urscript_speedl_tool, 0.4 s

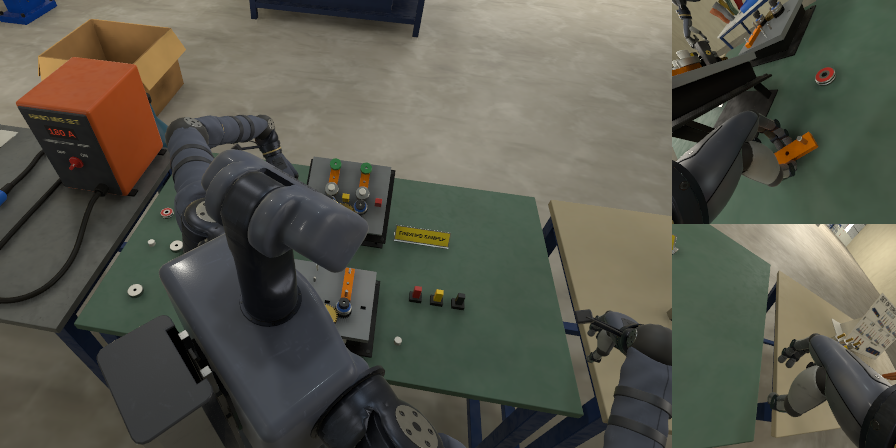R 580 805 402, 0 100 0, 52 0 86, 48, tips 15 15 124, 24 78 126, 6 78 125, -10 40 65, -21 39 59. L -137 923 943, 0 100 0, -60 -1 80, 23, tips 15 -28 124, 24 -65 126, 6 -66 125, -10 -40 66, -21 -39 60. Base. Camera 938, 3 74 67, 100 -4 0

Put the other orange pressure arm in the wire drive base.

speedl(in_tool([0.000, 0.000, 0.000, 0.00, 0.00, 0.00]), a=5) # right
rq_move(127) # right
set_thumb([0.000, 0.000, 0.000]) # right
set_index([0.000, 0.000, 0.000]) # right
set_middle([0.000, 0.000, 0.000]) # right
set_ring([0.000, 0.000, 0.000]) # right
set_little([0.000, 0.000, 0.000]) # right
speedl(in_tool([0.000, 0.000, 0.000, 0.00, 0.00, 0.00]), a=5) # left
rq_move(243) # left
set_thumb([0.002, -0.039, -0.014]) # left
set_index([-0.002, 0.019, -0.006]) # left
set_middle([0.000, 0.016, -0.006]) # left
set_ring([0.000, 0.000, -0.007]) # left
set_little([0.002, 0.000, -0.007]) # left
set_base([0.000, 0.000, 0.000])
